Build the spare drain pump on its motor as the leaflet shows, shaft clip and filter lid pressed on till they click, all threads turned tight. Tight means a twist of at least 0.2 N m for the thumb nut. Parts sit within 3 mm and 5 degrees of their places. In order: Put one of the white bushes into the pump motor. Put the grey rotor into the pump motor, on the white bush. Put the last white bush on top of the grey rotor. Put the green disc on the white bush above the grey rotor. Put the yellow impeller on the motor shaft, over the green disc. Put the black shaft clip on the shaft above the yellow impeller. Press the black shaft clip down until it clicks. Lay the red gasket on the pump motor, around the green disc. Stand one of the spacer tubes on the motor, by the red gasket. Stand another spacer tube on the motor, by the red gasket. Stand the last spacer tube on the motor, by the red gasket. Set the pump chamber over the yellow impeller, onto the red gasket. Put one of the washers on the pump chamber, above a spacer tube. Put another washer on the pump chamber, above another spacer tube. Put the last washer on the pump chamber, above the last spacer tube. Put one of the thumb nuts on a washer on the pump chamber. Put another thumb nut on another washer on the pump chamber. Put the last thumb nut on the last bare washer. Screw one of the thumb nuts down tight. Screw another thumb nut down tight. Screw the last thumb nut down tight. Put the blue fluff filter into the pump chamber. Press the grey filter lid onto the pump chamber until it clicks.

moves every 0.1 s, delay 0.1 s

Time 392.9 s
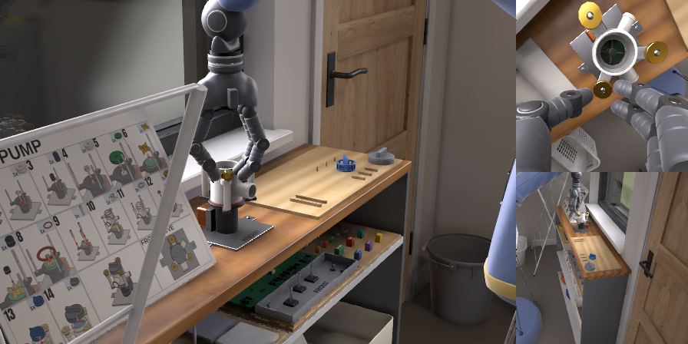C519 R487605570500600500595500532024t500477675i515524677m485524677e559485646

Rt500495502i500499502m500499502
hold
Ri500495500m500495500
Ri500494500m500494500
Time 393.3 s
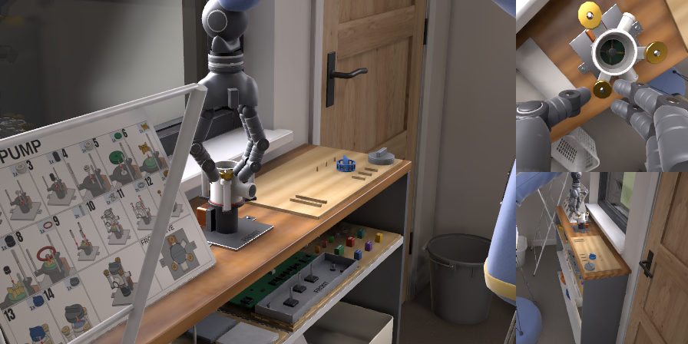C519 R487605570500600500595500532028t500473677i515523679m485523678e559485646

Ri500494500m500494500
Ri500499500m500495500
R500499499i500500499m500494500
Rm500494500
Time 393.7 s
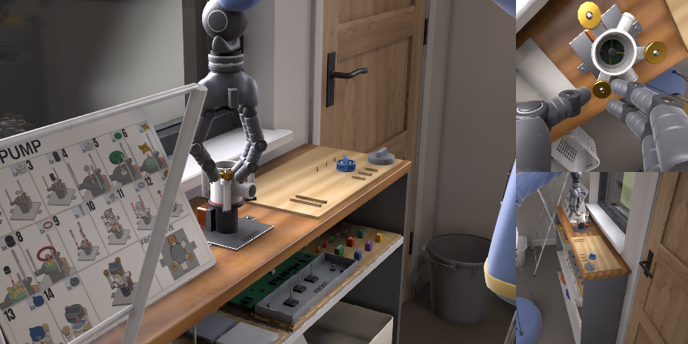C519 R488605570500600500595500532023t500473677i515520679m485517678e559485646

Rm500494500
Rm500494500
Rt500503499i500497499m500498499
Rt500513496i500490497m500492496
